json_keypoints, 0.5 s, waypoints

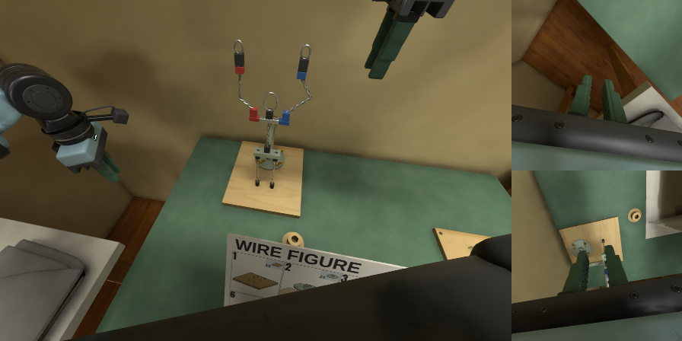R 480 -255 396, 1 1 -100, -94 34 0, 24. L 539 281 161, -1 0 -100, -99 -17 1, 17. Base. Head -10 52. Camera 202 -13 530, 61 -11 -79, -17 -98 0
{"right": {"points": [479.9, -256.2, 515.6, 501.3, -262.8, 395.7, 459.7, -247.5, 395.6]}, "left": {"points": [540.0, 280.5, 281.1, 520.3, 277.7, 161.4, 556.8, 283.9, 160.9]}, "base": [0.0, 0.0, 0.000], "head": [-0.174, 0.907]}

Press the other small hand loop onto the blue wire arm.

{"right": {"points": [467.5, -291.6, 497.5, 488.6, -298.4, 377.5, 446.9, -283.2, 377.5]}, "left": {"points": [540.1, 280.6, 281.5, 520.2, 277.8, 161.8, 556.7, 284.0, 161.3]}}
